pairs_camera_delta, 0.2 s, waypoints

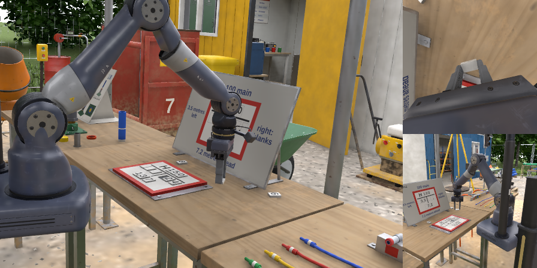R 56 126 1282, -6 97 24, -23 22 -95, 35. Base. Camera 486, 6 -97 -24

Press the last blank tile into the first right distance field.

position x=-47 y=-15 z=+22 rotation rx=-0.7 ry=+10.7 rz=+2.8 grip=-10 | base forward=+0 left=+0 turn_left=+0.0
